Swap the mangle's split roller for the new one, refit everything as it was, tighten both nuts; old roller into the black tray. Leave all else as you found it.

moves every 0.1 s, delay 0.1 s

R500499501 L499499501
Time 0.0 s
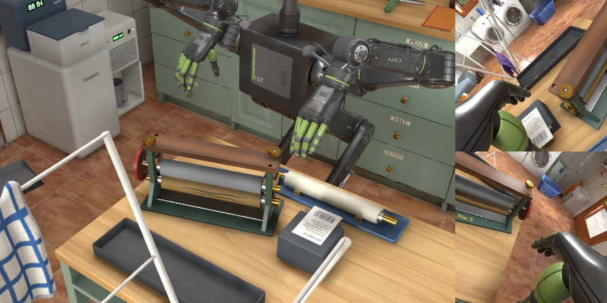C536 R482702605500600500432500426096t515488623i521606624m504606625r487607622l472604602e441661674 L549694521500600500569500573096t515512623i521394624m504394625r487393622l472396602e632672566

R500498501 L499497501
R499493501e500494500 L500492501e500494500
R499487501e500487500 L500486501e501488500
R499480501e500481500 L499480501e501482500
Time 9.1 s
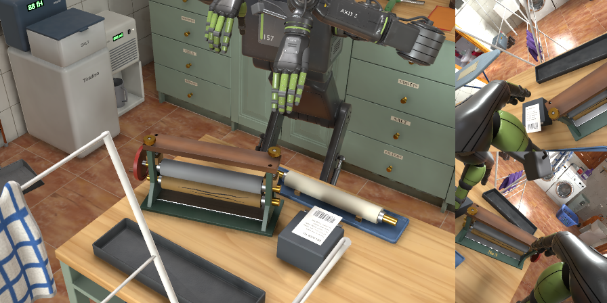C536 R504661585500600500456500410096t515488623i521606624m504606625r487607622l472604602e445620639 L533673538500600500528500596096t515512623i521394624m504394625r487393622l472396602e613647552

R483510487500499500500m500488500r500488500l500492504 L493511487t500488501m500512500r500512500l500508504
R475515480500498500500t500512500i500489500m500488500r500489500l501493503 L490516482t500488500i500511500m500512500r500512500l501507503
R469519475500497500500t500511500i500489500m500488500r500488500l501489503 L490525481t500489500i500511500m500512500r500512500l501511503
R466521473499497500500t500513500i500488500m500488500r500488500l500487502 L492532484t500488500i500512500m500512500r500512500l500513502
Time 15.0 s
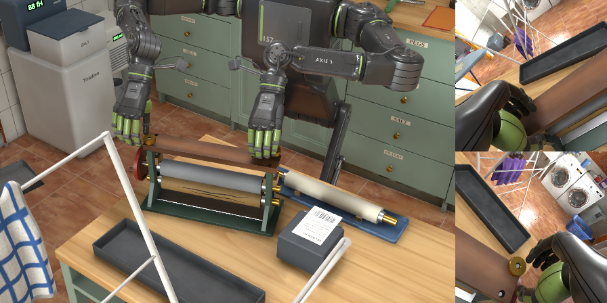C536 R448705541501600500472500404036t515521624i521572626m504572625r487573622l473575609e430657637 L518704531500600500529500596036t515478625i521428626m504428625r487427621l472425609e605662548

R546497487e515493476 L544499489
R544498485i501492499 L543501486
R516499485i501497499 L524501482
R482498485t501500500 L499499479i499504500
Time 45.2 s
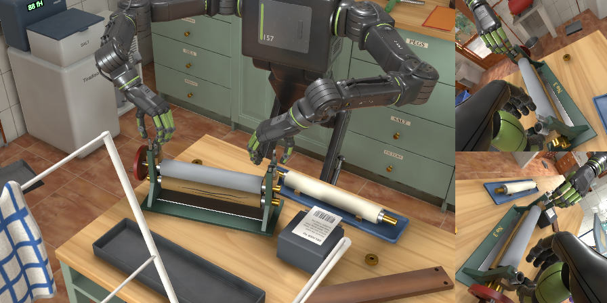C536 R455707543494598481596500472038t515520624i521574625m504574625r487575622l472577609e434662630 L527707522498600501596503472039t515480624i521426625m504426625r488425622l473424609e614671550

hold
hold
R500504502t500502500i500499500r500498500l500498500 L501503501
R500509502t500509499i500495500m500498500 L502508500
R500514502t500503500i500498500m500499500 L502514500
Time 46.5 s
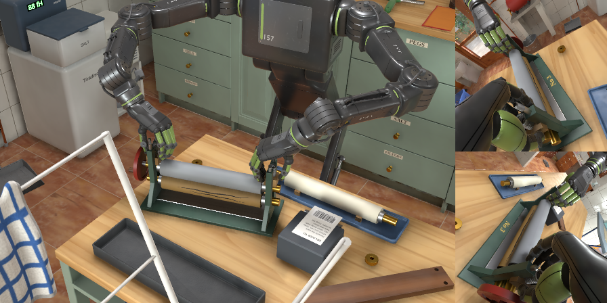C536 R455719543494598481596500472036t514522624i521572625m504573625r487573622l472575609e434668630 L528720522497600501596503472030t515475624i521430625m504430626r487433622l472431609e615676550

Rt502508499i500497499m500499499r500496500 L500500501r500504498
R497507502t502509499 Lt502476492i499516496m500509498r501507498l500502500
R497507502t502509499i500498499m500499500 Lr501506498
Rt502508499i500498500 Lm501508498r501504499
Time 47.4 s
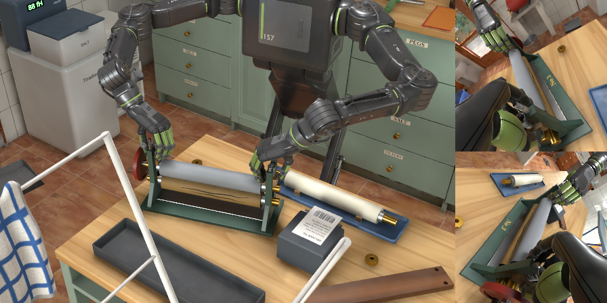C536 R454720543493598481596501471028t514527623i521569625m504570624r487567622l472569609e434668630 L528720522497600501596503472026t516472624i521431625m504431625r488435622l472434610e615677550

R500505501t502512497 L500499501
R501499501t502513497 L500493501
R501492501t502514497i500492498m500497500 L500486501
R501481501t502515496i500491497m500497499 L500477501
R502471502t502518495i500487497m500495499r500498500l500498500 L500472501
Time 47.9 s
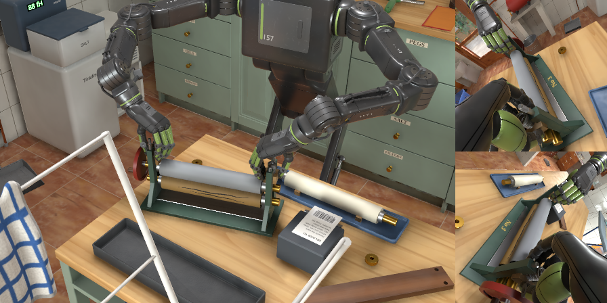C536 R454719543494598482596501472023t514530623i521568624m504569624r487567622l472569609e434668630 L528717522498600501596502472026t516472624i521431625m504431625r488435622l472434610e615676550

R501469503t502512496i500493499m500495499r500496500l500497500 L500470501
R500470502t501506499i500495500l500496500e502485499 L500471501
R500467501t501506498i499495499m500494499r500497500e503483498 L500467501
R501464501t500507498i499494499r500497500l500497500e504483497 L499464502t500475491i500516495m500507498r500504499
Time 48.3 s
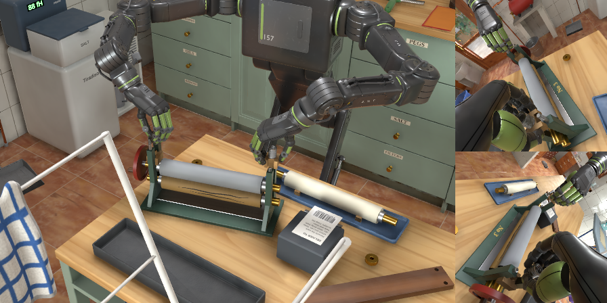C536 R454706543494598481596500472011t516538621i521561624m504566624r487564622l472566609e434663630 L528705522498600501596503472026t516472624i521431625m504431625r488435622l472434610e614671550

R504466504t500509497m501494499r500497500l500497500e503484499 L498466505500498500500
R507476510t500510497i500494498e499489504 L496474511500496500500
R512493518i500494498r500498500l500498500e491498516 L493488521500495500500
R517510525m500494498e486505522 L488505529500494500500
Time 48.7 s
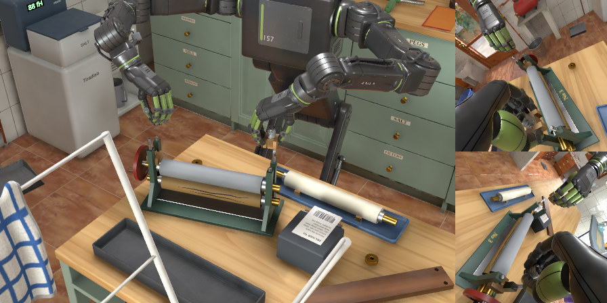C536 R458694547494598481596500472010t516538622i521560624m504565625r487560622l472562609e432656633 L526692526497600501597503476026t515472624i522431625m504430625r487437621l472434610e614664550

R521525531e484510527 L485521536500493500500r501501500
R524532535500500500500r500499500e484514530 L483527540500492500500
R525534537t500509497i500495499e486514529 L482529543500492501500
R526534536t500510497i500494499m501493498e489513526 L482530544500493501500
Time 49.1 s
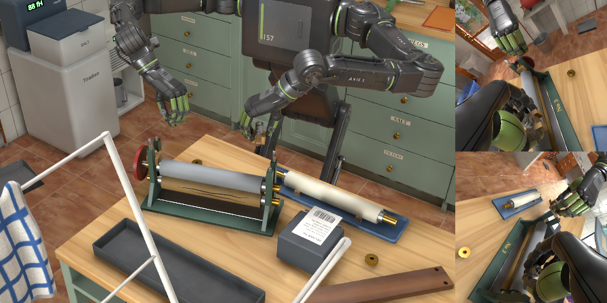C536 R466705559494598481596501471010t516538622i521560624m504565625r487559622l472561609e427659643 L519702540498600501599502486026t515472624i522431625m504430625r488436622l472434610e616667550

R526534536t500508498i500496499m501494498e491511524 L483531543500493500500
R526535536500500500500t500507498l501499500e493511520 L484534541500492500500
R526535536t500505499i499498500m500495499e494510519 L486539535500491500500
R526535536t500503499i499499500m500496499 L488543530500491501500
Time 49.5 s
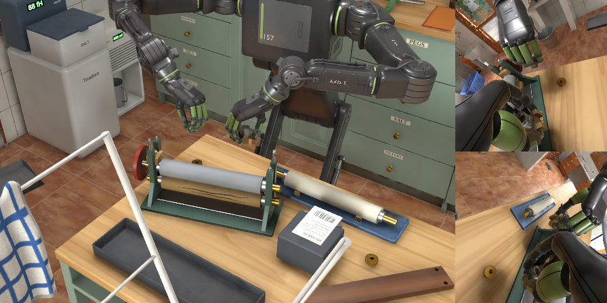C536 R477721575494598481596501471010t515537623i521559624m504565625r487559622l472561609e422664653 L512716558498600500600502497026t515472624i522431625m504430625r488436622l472434610e613671550

R524537533t499503499i499500500 L492548523500492501500
R521537528t499500500i500501500m500497499 L495547516499493501500e490526503
R514536519t499499500m500498499 L498543510500494500500
R507531509500500501500t499498500i500501500 L499533505500496500500
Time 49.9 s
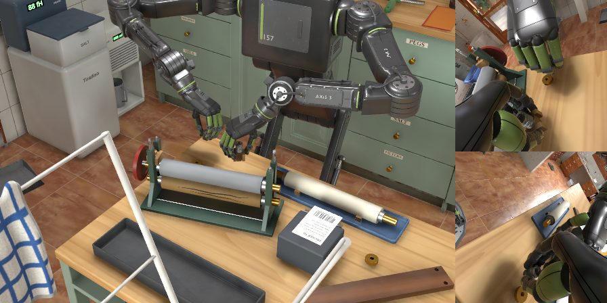C536 R486739589494598481596500471013t515535623i521561625m504564625r487559622l473561609e421671659 L508739567497600500599503510026t515472624i522431625m504430625r488436622l472434610e607684550

R503523503t500501500i500499500m500497500r500498500l500499500 L500523501
R501516501m500498500 L501516500t503475491m500508497
R501512501t500505499i500498500 L502512500
R501510501t500504499 L501509501t502481494i499512497m500506498r500501500
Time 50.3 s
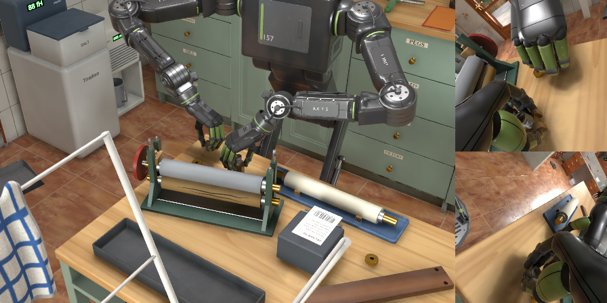C536 R487747589493598481596501471013t515534624i521560625m504564626r487557622l473560609e422675658 L508747567497600500599503512026t515472624i522431625m504430625r488436622l472434610e607689552

Rt500501500i500500499m500499500r500501500 L501505501t500494498i500504499m500502499r500501500
Rt500498500i500502500m500501500r500502500l500502500 Lt500501500i500499500m500499500r500499500l500499500
Rt500496500i500504500m500503500r500504500l500504500 Lt500503500i500497500m500497500r500496500l500496500
Rt500494500i500506501m500505500r500506500l500506500 Lt500504500i500495500m500495500r500494500l500494500
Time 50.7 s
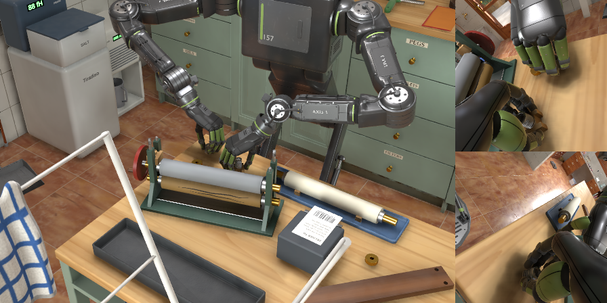C536 R487749589493598481596501471015t515533624i521561625m504565626r487558622l473561609e422676658 L508749568497600500599503512030t515474624i522430625m504429625r487436622l472433610e607690552

Rt500487501i500513501m500511500r500512500l501513500 Lt500509500i500493500m500493500r501490500l500489500
Rt500488501m500509500r500511500l500512500 Lt500507500i499497500m500497500r500490500
Rr500511500l500511500 Lt500504501r500494500
Lm500502500
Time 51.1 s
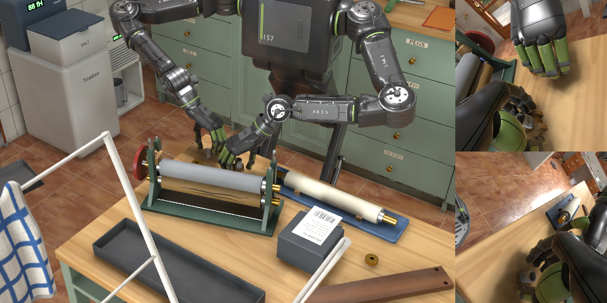C536 R487749589493598481596501471040t515520625i521574626m504575626r487572622l473575610e422676658 L508749568497600500599503512044t515482624i521424625m504423625r488424622l472422610e607690552

hold
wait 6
L501500499
hold
hold
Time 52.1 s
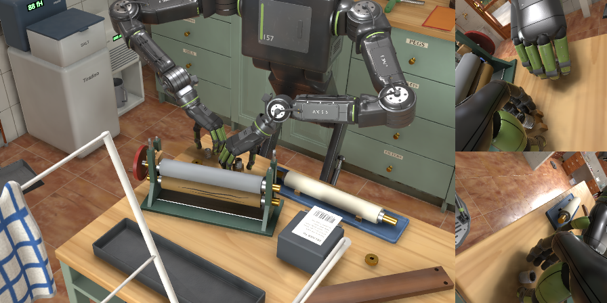C536 R487749589493598481596501471042t515519625i521575626m504576626r487575622l473578610e422676658 L508749567497600500599503512043t515482625i521425625m504425625r488424622l472422610e607690552

hold
R501493500
R501485500e499491500 L501498501
R501476501e498488503 L501493501
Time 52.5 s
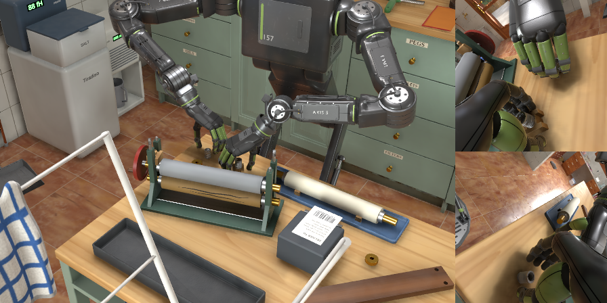C536 R487747589493598481596501471042t515519625i521575626m504576626r487575622l473578610e422675658 L508749567497600500599503512043t515482625i521425625m504425625r488424622l472422610e607690552

R500468500e498486504 L501487501
R498459497e498483504 L501478501
R495455492t500501500i500499500m500498500r500499500l499498500e499482501 L500471501
R488459482e500486495 L499466501500502500500
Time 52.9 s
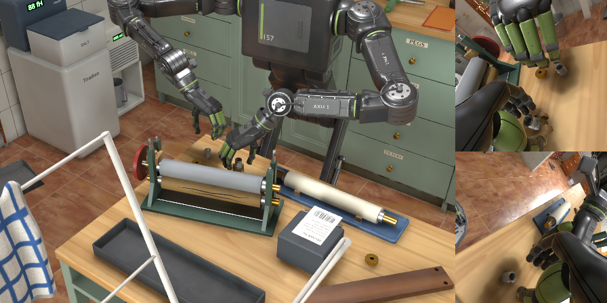C536 R485730588493598481596501471041t515519625i521575626m504575626r487575622l473578610e421667660 L508740567497600500599503512043t515482625i521425625m504425625r488424622l472422610e607685551

R479465471500500499500e503489488 L497467503500505500500t500495500i500505500m500504500r500505500l500503500e499488496
R474470464e504492482 L493475507500510499500t501491499i500504500m500502500l500505500e490484495
R473473461e506494478 L488487513500515499500t500496500i500503500m500503500l500503500e482486496
R472474461e507494475 L481499518500517499500t501491498i500505499m500503499l500502500e474495498
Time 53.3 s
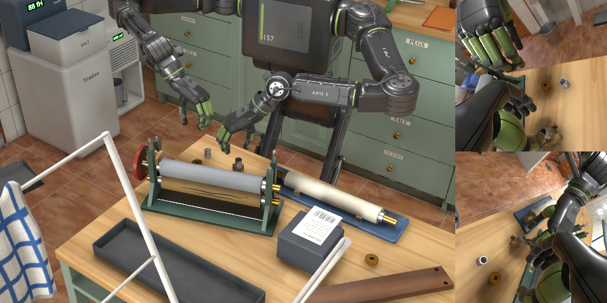C536 R477718575494598481596500471039t515520625i521574626m504574626r487575622l472576610e422664656 L506730569498600500600502501033t515476624i521428625m504427625r488428622l472425610e605680549

R472474462500500500500e509494473 L477509523500517499500t500502500i500501500m500502500e469504500
R472474462e511493471 L476514525500517499500e466507502
R473474462e514493468 L476515526500517500500e466508504
R475476464e516493467 L476515525500516500500i500499500
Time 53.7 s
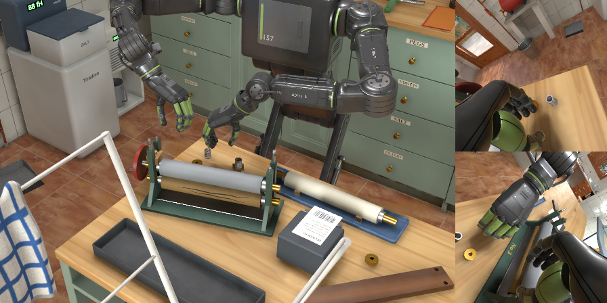C536 R464707558495598481596500472039t515520625i521574626m504574626r487575622l472576610e426661645 L495735579500600500597501475032t515476624i521430625m504429625r488429622l472426610e593680549

R478482468500500500500e518495467 L478514523500514500500
R483495475 L484510518500509500500
R489508484 L491506511499504500500
R495512492 L496502505
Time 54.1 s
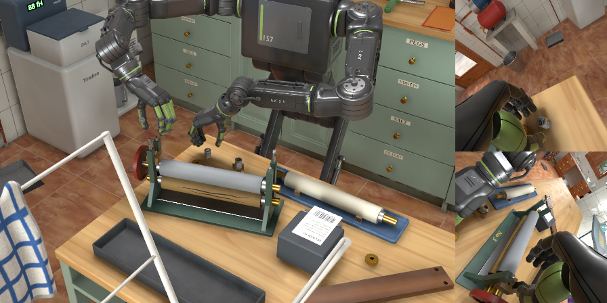C536 R455704544495598481596499472039t515520625i521574626m504574626r487575622l472576610e434660631 L486741587500600500591500458033t515477624i521429625m504429625r488429622l472426610e579684552

R499511498
R501506500
R501502501
hold
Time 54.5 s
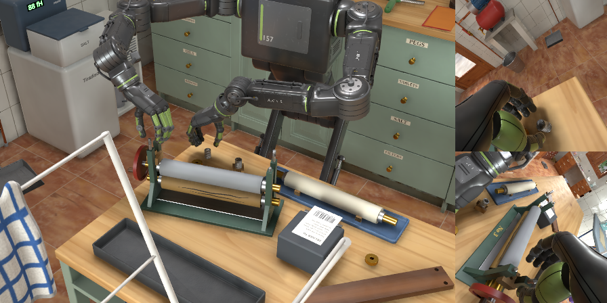C536 R454707543495598481596500472039t515520625i521574626m504574626r487575622l472576610e434662630 L486741588500600500591500458033t515477624i521429625m504429625r488429622l472426610e578684552

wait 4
R503498500
hold
hold
R501499501
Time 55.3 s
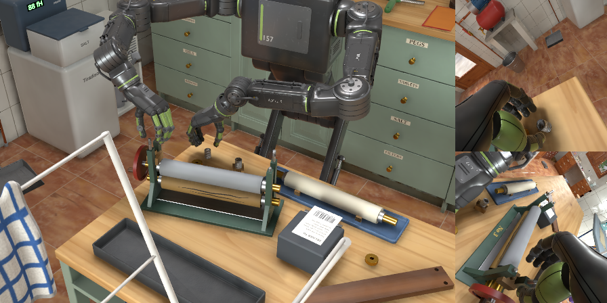C536 R454707543495598481596500472039t515520625i521574626m504574626r487575622l472576610e434662630 L486741588500600500591500458033t515477624i521429625m504429625r488429622l472426610e578684552

hold
R501502501t500502500i500499500m500499500r500498500l501499500 L501501501
R502506501 L501506502
R502511500 L501511502
R502515500 L500516502
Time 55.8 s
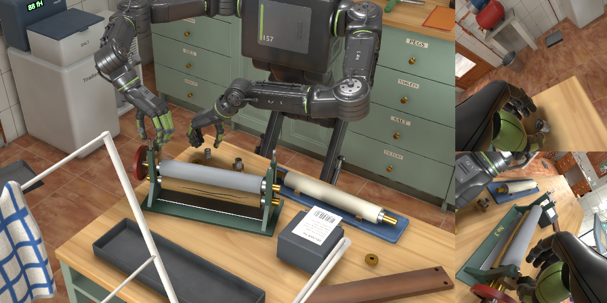C536 R454709543495598481596500472037t515521625i521573626m504573626r487573622l473575610e434663630 L486743588500600500591500458033t515477624i521429625m504429625r488429622l472426610e578685552

R502517500 L501516501t500488500i500511500m500512500r500512500l500511500
R502518501 L501513501i500512500
R502516501e501506498 L501508501t500494500i500506500m500504500r500506499l500507499
R502513501 Lt500496499i500502499m500501499r500505499l501506499
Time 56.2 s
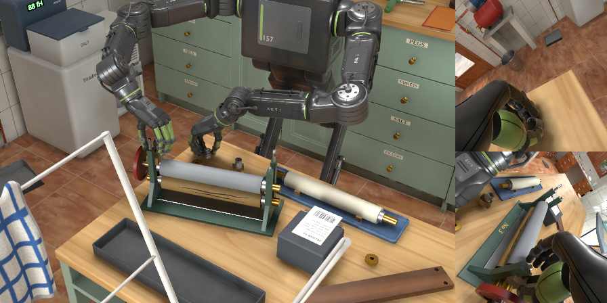C536 R455717543495598481596500472037t515521625i521573626m504573626r487573622l473575610e434667630 L486749588500600500591500458015t515469625i521439626m504439626r488439622l472436610e578689553

R502509500 Lt501491497i500503499m500502499r500503500
R502509500t500498500 L501500501t501489496i500504498m500504498l500503500
R501507501 Lt500493498i500503499
R500506501 Li500504499m500505499r500502500l500501500
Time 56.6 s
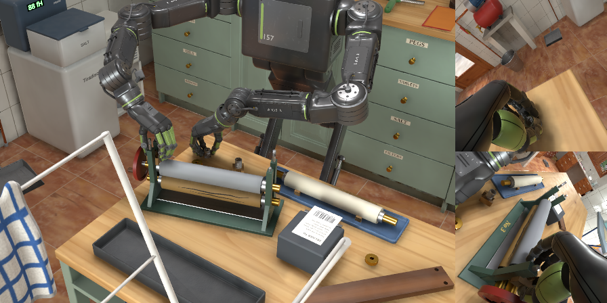C536 R456720543494598481596500472037t514521625i521573626m504573626r487573622l473575610e434668630 L486750589500600500591500458012t516465623i521440625m504438625r488442622l472440609e577689554

Rt502499500 Lm500505499
Lr500501500
Lt500493498l500501500
R500504501t502496500i500503500m500503500r500504500l500503500
R501504501501500500500t503495500
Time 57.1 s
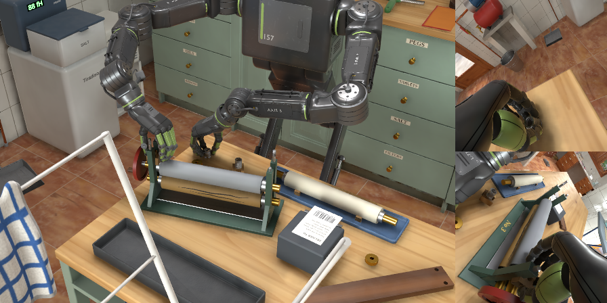C536 R456720543494598481596501472037t514521624i521573626m504573626r487573622l473575610e434668629 L486750589500600500591500458012t516466624i521441625m504438626r488444622l473441609e577689554

R501504501501500501500
R501504501501500501500t503496500 L501499500
R501503501500500501500
R500503502500500500500
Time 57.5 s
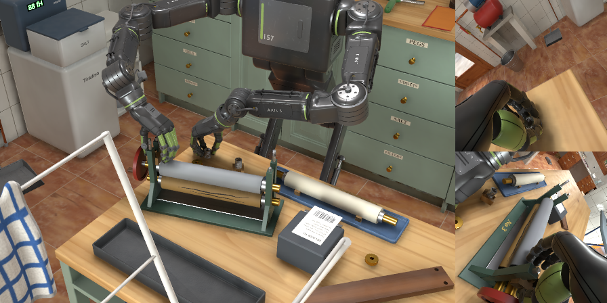C536 R456721542492598482596503472043t515518624i521576626m504576626r487577622l473578610e435668629 L486750588500600500591500458012t516466624i521441625m504438626r488444622l473442609e578689554

hold
Rt501500500i500493500m500493500r500494500l500496500
Ri500487500m500487500r500488500l500490500
Rt500501500i500486499m500487499r500487500l500490500
